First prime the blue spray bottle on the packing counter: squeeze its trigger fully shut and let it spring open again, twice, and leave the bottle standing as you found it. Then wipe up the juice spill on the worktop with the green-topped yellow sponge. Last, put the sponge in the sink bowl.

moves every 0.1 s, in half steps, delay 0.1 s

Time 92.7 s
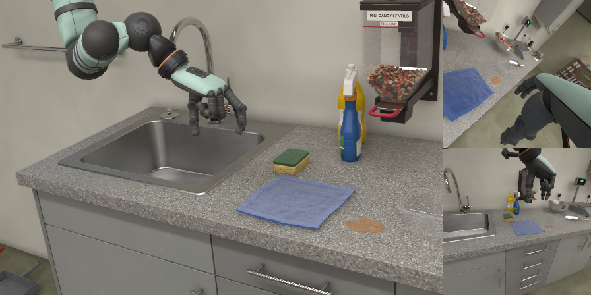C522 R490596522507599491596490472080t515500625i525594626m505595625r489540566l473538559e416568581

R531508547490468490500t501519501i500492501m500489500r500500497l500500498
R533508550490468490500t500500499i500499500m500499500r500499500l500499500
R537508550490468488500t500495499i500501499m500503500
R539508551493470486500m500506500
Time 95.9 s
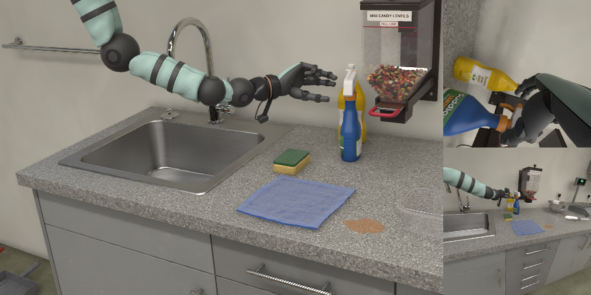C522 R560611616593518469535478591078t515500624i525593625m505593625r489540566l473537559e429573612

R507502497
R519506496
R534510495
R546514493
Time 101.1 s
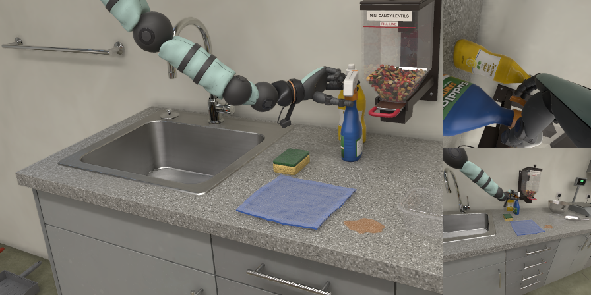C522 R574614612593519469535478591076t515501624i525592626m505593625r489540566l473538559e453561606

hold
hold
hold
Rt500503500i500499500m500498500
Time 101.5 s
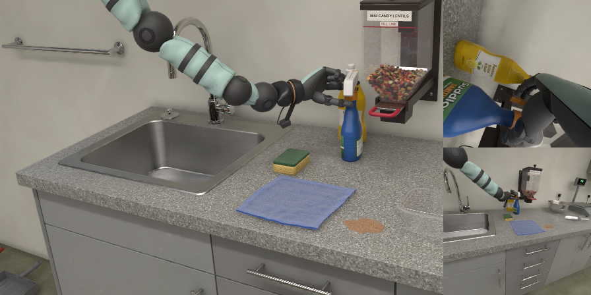C522 R574615613593519469535478591076t515501624i525592626m505593625r489540566l473538559e453561606

R498500498t500507500i500495500m500494500
Rt500510500i499492500m500491500
R498502498498498500500t500511500i499490500m500489500
Rt500512500i499489500m500489500
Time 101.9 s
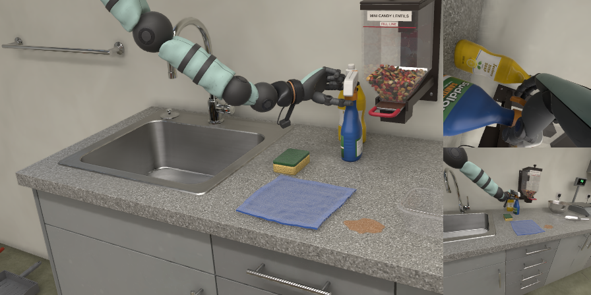C522 R574615612593519469535478591063t515508624i524586626m505586625r489540566l473538559e453560605

R499498496498498502500t500499500i499489500m500501500
R497500495t500505500i500499500m500497499
R497500493498500502500t501519498i500495499m500492498r500500498l500500498
R499500494498498502500t502535494i499489498m500485497r500500497
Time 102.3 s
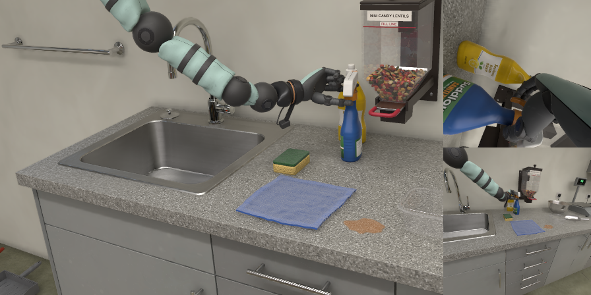C522 R573615612593519470534480592059t515508624i524581626m505584625r489540566l473538559e452561605

R499500496498498502500t502537492i499485497m500483496l500500497
R501496496t501533491i499484497m500478495r500500497
Rt500530491i499485497m500475494r500500497l500500498
Rl500500498
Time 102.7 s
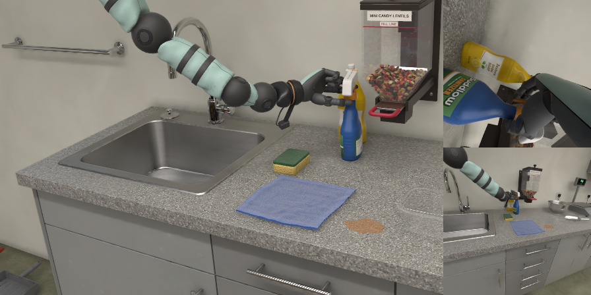C522 R573615611594520471533481593044t517520624i523574625m505582625r489540562l473538556e452561604

Ri499487498r500500497l500500498
Rt499532490i499489498m500478494l500501498
hold
R502498500t499533490m500479494r500501497l500501498
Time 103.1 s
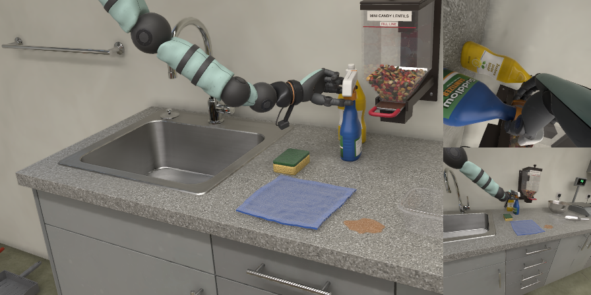C522 R573615611594520471533481593043t517518624i523572625m505580625r489540559l473538554e452561604

hold
Rt499517497i500495499m500489498r500500499
R502498500t501500500i500500501m500499500r500499502l500500501
Ri500501500m500501500
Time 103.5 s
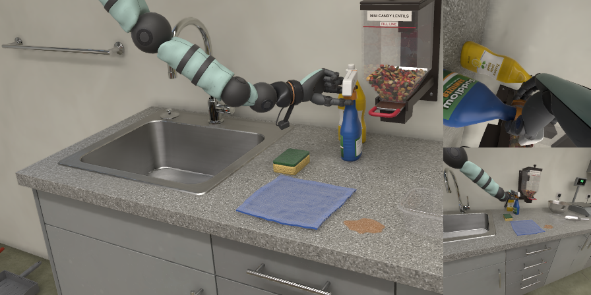C522 R573615611594519471533481593044t516518624i523572625m505581625r488541557l473539552e452561604

R502498502500500498500t500500499
R501500504t499503500i500499499
R501500504502502500500t499503500m500501500
R502500502t499501500i500501500m500504500
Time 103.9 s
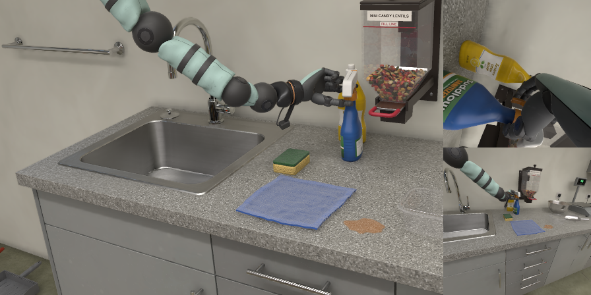C522 R573615611594519471533481592054t518511624i523578625m505583625r489540559l473539553e453560604

R501500504502502498500t498498500i501506500m500509500r500500503l500499503
R504498503t498494500i501511500m500511500r500500505l500499504
R503500505502502498500t497490499i501514499m500511499r500500505l500499505
R501502504t497487499i501513499m500509500r500500504
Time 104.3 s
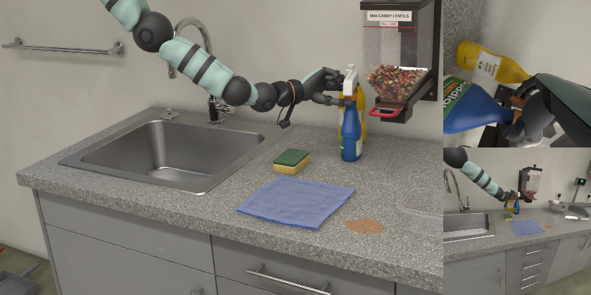C522 R574614612593518469534479592069t516506625i524587626m505593625r489540563l473538556e453560606

R499502504502500500500t499493500i501506500m500505500
Rt501498500m500501500l500500501
R500500500i500498501m500498500r500500501
Rm500497500
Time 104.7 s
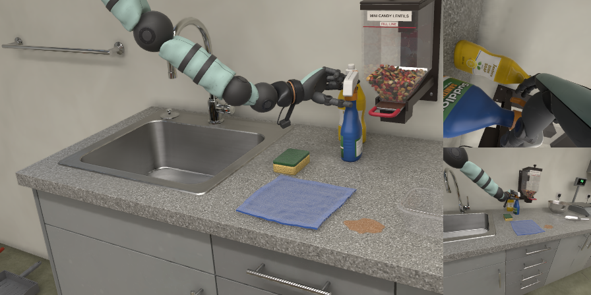C522 R574615613593519469535478591085t514497624i525596625m505599625r489540565l473538559e453560606

Ri500499500m500497500
hold
R493500503
R483496505500500498500
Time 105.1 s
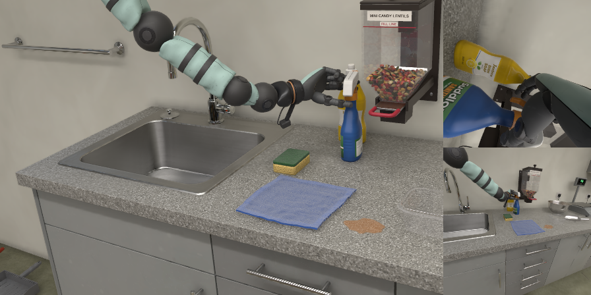C522 R574614613593519469535478591081t515499624i525594625m505595625r489540566l473538559e452561606

R467496510
R455490511504502503500
R452484506509506508500
R456476495516510511500
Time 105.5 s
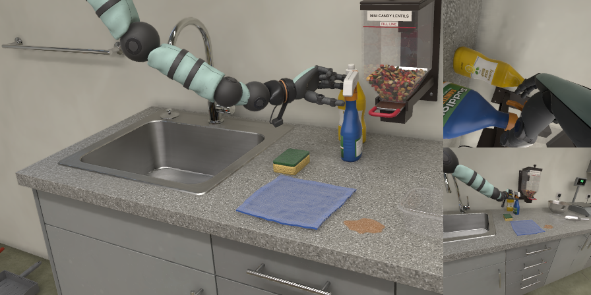C522 R567613614593520469535477591081t515499624i525594625m505595625r489540566l473538559e441568609

R466470487522514515500
R468472485523518519500
R472474488522520521500t500498500i500503500m500502500
R476476489522520521500
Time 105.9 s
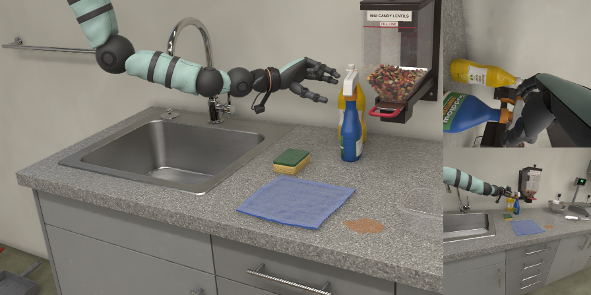C522 R558608612585538463549468581081t515499624i525594625m505595625r489540566l473538559e422575615

R478478489523520519500
R479478492523520517500
R479480492525522517500
R482482490525522517500
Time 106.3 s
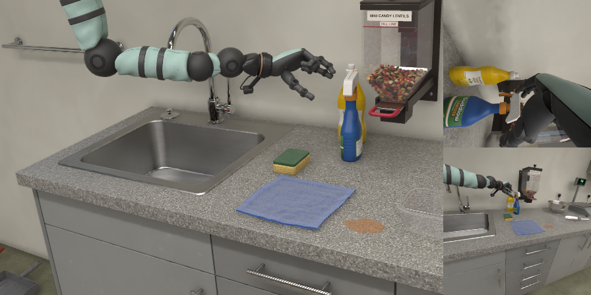C522 R553604610574554460564464568086t515497624i525597625m505597625r489540566l473538559e417576616

R482484490523522515500
R484484491523522515500
R486484491526522513500
R486484491526522511500
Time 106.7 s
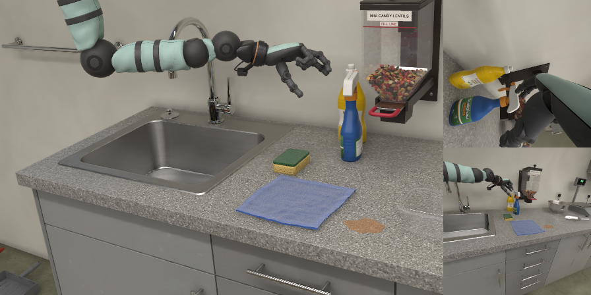C522 R548601607557572461580461546086t515497624i525597625m505597625r489540566l473538559e415576617

R483486492526522511500
R486486491526522511500
R486486489526522511500
R486486489525522509500
